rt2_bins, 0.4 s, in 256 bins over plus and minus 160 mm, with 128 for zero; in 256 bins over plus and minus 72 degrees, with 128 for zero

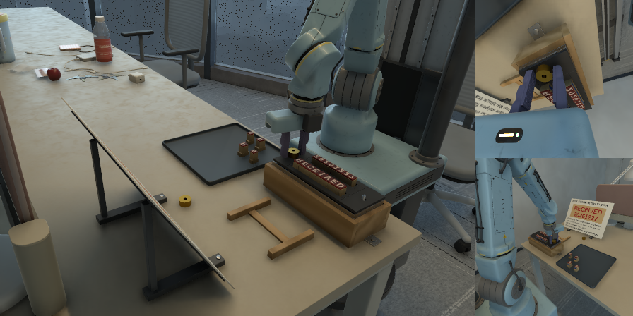R 383 118 835, -1 0 -100, -96 27 1, 30. Camera 930 608 1211, -54 -69 -49, -80 59 5

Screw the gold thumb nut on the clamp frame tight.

0 129 120 128 129 128 206 150
